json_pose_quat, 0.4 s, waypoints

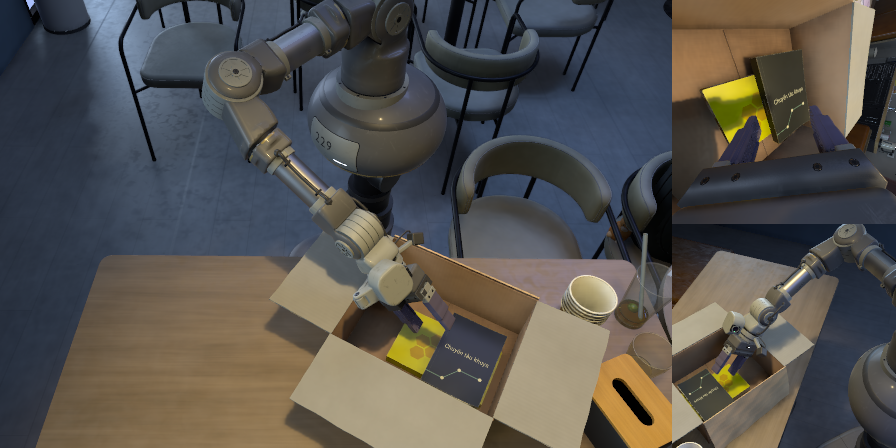R 346 435 852, -17 71 -69, -16 67 73, 69. Camera 861 653 1723, -49 -44 -75, -69 72 3
{"arm": {"position": [0.346, 0.435, 0.852], "rotation": [0.048, 0.110, -0.912, -0.393], "gripper": 0.069}}

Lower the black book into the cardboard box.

{"arm": {"position": [0.348, 0.424, 0.957], "rotation": [0.049, 0.111, -0.912, -0.393], "gripper": 0.094}}
